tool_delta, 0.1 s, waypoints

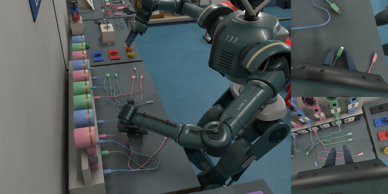R -88 571 1286, -50 86 -11, -22 0 98, 23. L -41 776 856, 9 86 51, 99 -1 -17, 30. Base. Camera 791, 0 57 82, 100 1 0

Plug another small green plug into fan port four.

R500500501501501499500 L499500501500500500470 B500500500
